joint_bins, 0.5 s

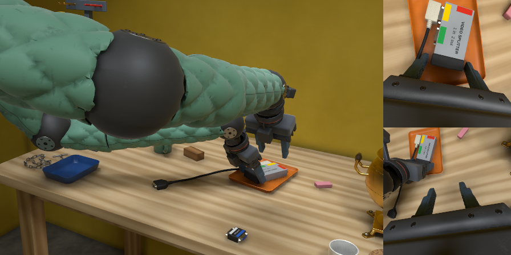R joints 75 10 -92 66 75 -48 9, 955 180 176, 32 41 -85, 77 -64 -2, 52. L joints 31 16 -17 71 4 -73 36, 967 357 25, 47 22 -85, 42 -91 0, 79. Torso joints 823. Camera 590 -733 553, 16 93 -32, 99 -15 4

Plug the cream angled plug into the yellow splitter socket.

128 128 128 128 128 128 128 120 127 131 132 163 130 95 127 183 128
